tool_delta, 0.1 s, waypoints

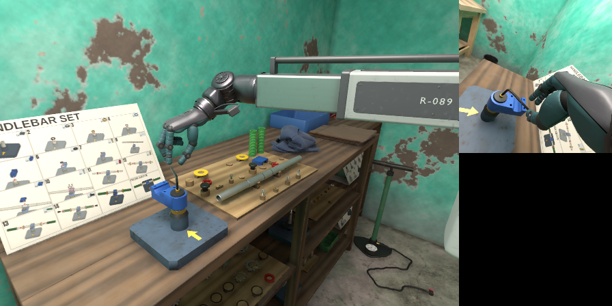R -132 258 625, -19 96 -19, -86 -26 -45, 18, tips 15 31 122, 24 64 123, 6 64 123, -8 31 78, -18 32 70. Base. Camera 433, 1 36 93, 100 -2 0

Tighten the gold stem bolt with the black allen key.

R499506504526494512501t500500500i500500500m500500500r500500499l500500501 B501500500
